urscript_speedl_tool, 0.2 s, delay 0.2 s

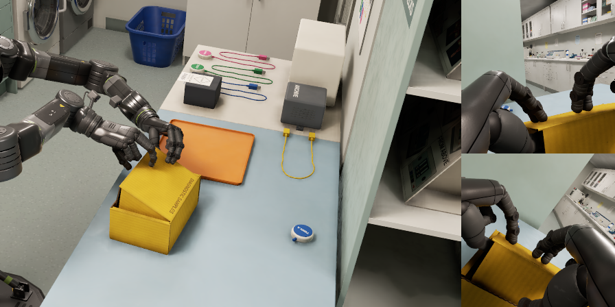R -127 852 1318, 47 88 -3, 85 -46 -24, 54, tips 15 13 125, 24 82 125, 6 83 125, -10 40 66, -22 39 60. L -62 861 1356, 18 58 -79, -77 58 25, 10, tips 6 -34 123, 19 -55 123, 8 -61 124, -11 -43 56, -22 -42 51. Base. Camera 1853, 6 52 85, 99 -12 0

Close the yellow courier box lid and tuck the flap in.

speedl(in_tool([-0.005, -0.017, 0.004, 0.33, -0.01, 0.04]), a=5) # right
rq_move(106) # right
set_thumb([0.000, 0.000, 0.000]) # right
set_index([0.000, 0.000, 0.000]) # right
set_middle([0.000, 0.000, 0.000]) # right
set_ring([0.000, 0.000, 0.000]) # right
set_little([0.000, 0.000, 0.000]) # right
speedl(in_tool([-0.064, -0.016, -0.107, -0.07, -0.07, -0.16]), a=5) # left
rq_move(180) # left
set_thumb([0.011, -0.001, 0.001]) # left
set_index([0.012, 0.005, 0.005]) # left
set_middle([0.000, 0.000, 0.000]) # left
set_ring([0.000, 0.001, 0.024]) # left
set_little([0.004, 0.005, 0.012]) # left
set_base([0.000, 0.000, 0.00])
